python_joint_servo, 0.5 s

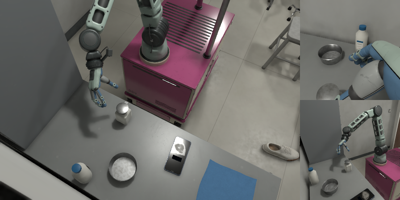R joints -101 -12 -100 117 50 31 -29, 806 6 979, -2 65 -76, 100 3 0, 81, tips 13 -8 104, 17 84 106, 3 87 105, -11 87 102, -23 83 88. Camera 1148 352 1766, -44 -22 -87, -48 88 2
arm.servo_j([-1.766, -0.211, -1.753, 2.037, 0.879, 0.539, -0.507])
arm.gripper.move(0.081)
arm.move_thumb(0.013, -0.008, 0.104)
arm.move_index(0.017, 0.084, 0.106)
arm.move_middle(0.003, 0.087, 0.105)
arm.move_ring(-0.011, 0.087, 0.102)
arm.move_little(-0.023, 0.083, 0.088)

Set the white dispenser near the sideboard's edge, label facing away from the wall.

finish()
